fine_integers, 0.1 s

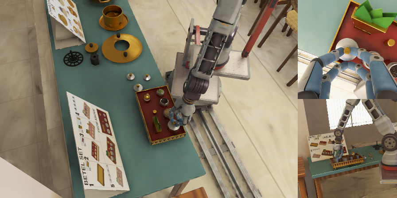R 764 -170 99, 22 -18 -96, -63 -78 0, 9, tips 18 -12 146, 18 12 146, -18 6 144, -18 -4 144. Base. Camera 1305 -248 1105, -53 -6 -84, -17 99 3
76421,-16961,9867,28482,-10005,4125,857,1829,-1247,14600,1842,1210,14605,-1842,596,14351,-1842,-450,14352,0,0,0

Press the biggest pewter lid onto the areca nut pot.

76421,-16959,9466,28490,-10015,4106,0,1929,453,13800,1542,-1290,13305,-1842,-1107,13448,-1842,1247,13449,15,-1,-1
